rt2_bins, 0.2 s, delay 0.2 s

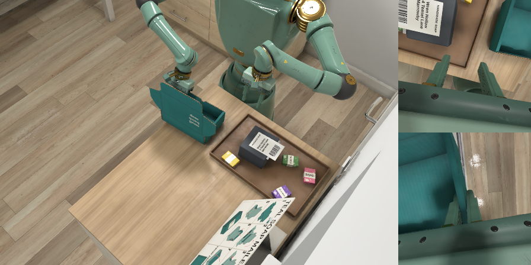R 528 -54 842, 40 3 -91, 8 -100 0, 9. L 427 246 991, 22 2 -98, 7 -100 -1, 51. Base. Camera 1219 616 2061, -43 -34 -84, -64 77 2

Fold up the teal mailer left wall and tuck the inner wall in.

0 128 127 128 127 128 128 172 127 159 128 129 124 137 138 128 128 128
